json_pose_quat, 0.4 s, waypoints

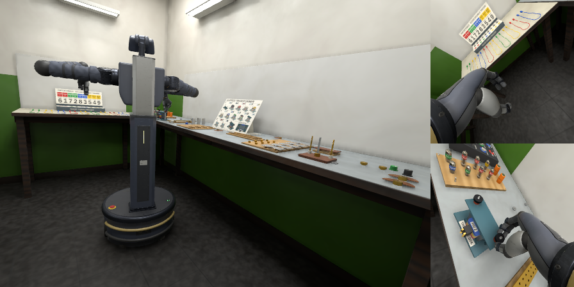R 573 -275 927, 1 0 -100, 81 -59 0, 17, tips 15 29 124, 23 63 125, 6 61 125, -10 42 56, -22 41 51. L 452 393 1027, 0 0 -100, -99 -14 0, 42, tips 15 -18 125, 24 -75 125, 6 -76 125, -10 -40 66, -21 -39 59. Base. Camera -1510 120 1025, 89 -42 -19, -41 -91 8
{"right": {"position": [0.573, -0.275, 0.927], "rotation": [0.000, 0.892, 0.452, 0.004], "gripper": 0.017, "thumb": [0.015, 0.029, 0.124], "index": [0.023, 0.063, 0.125], "middle": [0.006, 0.061, 0.125], "ring": [-0.010, 0.042, 0.056], "little": [-0.022, 0.041, 0.051]}, "left": {"position": [0.452, 0.393, 1.027], "rotation": [0.000, -0.757, 0.654, 0.000], "gripper": 0.042, "thumb": [0.015, -0.018, 0.125], "index": [0.024, -0.075, 0.125], "middle": [0.006, -0.076, 0.125], "ring": [-0.010, -0.040, 0.066], "little": [-0.021, -0.039, 0.059]}, "base": [0.000, 0.000, 0.000]}

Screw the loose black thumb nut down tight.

{"right": {"position": [0.573, -0.275, 0.928], "rotation": [0.007, 0.978, 0.210, 0.001], "thumb": [0.015, 0.028, 0.124], "index": [0.023, 0.064, 0.125], "middle": [0.006, 0.062, 0.125], "ring": [-0.009, 0.042, 0.056]}, "left": {"position": [0.452, 0.394, 1.027], "rotation": [0.003, -0.755, 0.656, 0.001], "thumb": [0.016, -0.018, 0.125], "little": [-0.021, -0.039, 0.060]}}
